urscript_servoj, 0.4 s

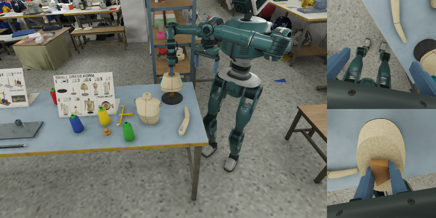R joints 52 82 -56 128 -97 90 89, 336 -339 226, 1 0 -100, -70 -71 -1, 27. L joints 109 12 -87 89 -71 97 -101, 417 -12 402, 0 0 -100, 0 -100 0, 110. Torso joints 489. Base. Camera 1244 503 906, -53 -56 -63, -69 72 -5
servoj([0.9097, 1.4280, -0.9805, 2.2288, -1.6929, 1.5658, 1.5486]) # right
rq_move(194) # right
servoj([1.9075, 0.2135, -1.5185, 1.5575, -1.2410, 1.6943, -1.7677]) # left
rq_move(0) # left
set_torso([0.489])
set_base([0.000, 0.000, 0.0000])

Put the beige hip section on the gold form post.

servoj([0.8428, 1.4087, -1.0264, 2.2017, -1.7677, 1.4935, 1.5446]) # right
rq_move(252) # right
set_base([0.000, 0.000, -0.0002])
